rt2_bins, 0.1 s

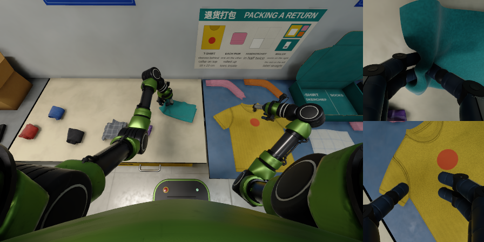R 483 -408 974, 42 -1 -91, -46 -86 -21, 39, tips 0 -28 145, 12 28 147, -12 27 146. L 626 103 844, 2 8 -100, -28 -96 -9, 3, tips 0 9 142, 12 -11 145, -12 -11 145. Base. Head 0 62. Camera 98 -1 1614, 47 0 -88, 0 -100 0

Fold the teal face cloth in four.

0 128 128 128 128 128 128 177 128 128 128 128 128 128 128 128 128 127 124 133 137 124 128 255 128 128 128 128 128 128 128 128 128 128 128 128 128 128
